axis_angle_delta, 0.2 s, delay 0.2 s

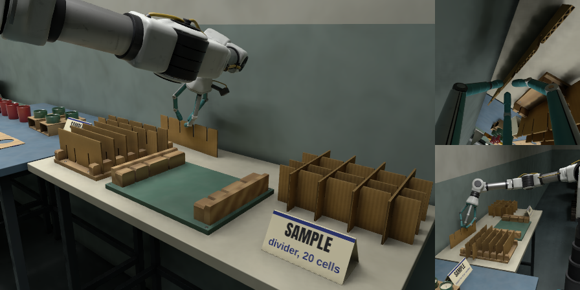R 743 93 97, 13 53 -84, -99 4 -12, 21, tips 0 -17 200, 15 8 199, -15 8 199. Camera -45 -765 380, 71 64 -30, 67 -74 1

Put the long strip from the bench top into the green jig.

position: 0.1 0.0 -1.8; rotation: 0.03 -1.00 0.01 0.1; gripper: 0.6; thumb: 0.0 0.9 0.0; index: -0.7 -0.3 0.0; middle: 0.7 -0.3 0.0
